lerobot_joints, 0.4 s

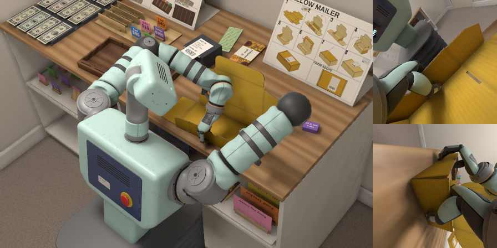R joints 129 48 -145 122 132 29 -84, 496 -91 825, 58 3 -82, -7 100 -1, 26, tips 13 25 103, 18 63 105, 4 64 105. L joints 103 38 -98 94 -77 90 42, 404 49 815, 5 0 -100, 100 9 5, 0, tips 13 -35 102, 14 -45 104, 3 -46 102. Torso joints 168. Base. Camera -508 -832 2230, 47 50 -72, 67 -74 -8
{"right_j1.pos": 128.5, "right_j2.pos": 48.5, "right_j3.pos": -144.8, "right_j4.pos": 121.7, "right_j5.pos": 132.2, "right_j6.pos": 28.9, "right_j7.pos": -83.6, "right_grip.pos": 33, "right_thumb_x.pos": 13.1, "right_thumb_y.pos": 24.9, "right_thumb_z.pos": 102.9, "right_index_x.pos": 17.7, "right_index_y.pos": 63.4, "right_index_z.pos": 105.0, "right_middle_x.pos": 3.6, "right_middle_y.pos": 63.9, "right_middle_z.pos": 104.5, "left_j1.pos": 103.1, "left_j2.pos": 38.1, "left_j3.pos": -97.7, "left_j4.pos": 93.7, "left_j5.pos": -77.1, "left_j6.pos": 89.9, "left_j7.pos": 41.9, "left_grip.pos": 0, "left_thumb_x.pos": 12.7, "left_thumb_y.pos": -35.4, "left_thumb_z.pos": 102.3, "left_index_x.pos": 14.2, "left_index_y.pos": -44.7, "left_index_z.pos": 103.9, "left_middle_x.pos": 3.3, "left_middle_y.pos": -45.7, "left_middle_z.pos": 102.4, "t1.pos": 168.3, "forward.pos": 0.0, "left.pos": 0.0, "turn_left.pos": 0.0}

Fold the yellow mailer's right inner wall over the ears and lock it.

{"right_j1.pos": 126.5, "right_j2.pos": 51.3, "right_j3.pos": -142.5, "right_j4.pos": 121.6, "right_j5.pos": 131.7, "right_j6.pos": 27.4, "right_j7.pos": -84.5, "right_grip.pos": 8, "right_thumb_x.pos": 13.5, "right_thumb_y.pos": 35.4, "right_thumb_z.pos": 100.2, "right_index_x.pos": 17.4, "right_index_y.pos": 49.0, "right_index_z.pos": 102.8, "right_middle_x.pos": 3.7, "right_middle_y.pos": 57.7, "right_middle_z.pos": 103.9, "left_j1.pos": 102.7, "left_j2.pos": 37.7, "left_j3.pos": -98.0, "left_j4.pos": 93.3, "left_j5.pos": -77.4, "left_j6.pos": 89.5, "left_j7.pos": 41.8, "left_grip.pos": 0, "left_thumb_x.pos": 16.2, "left_thumb_y.pos": -56.4, "left_thumb_z.pos": 92.0, "left_index_x.pos": 16.9, "left_index_y.pos": -29.5, "left_index_z.pos": 96.2, "left_middle_x.pos": 3.6, "left_middle_y.pos": -41.8, "left_middle_z.pos": 100.8, "t1.pos": 166.9, "forward.pos": 0.2, "left.pos": 0.0, "turn_left.pos": 0.0}
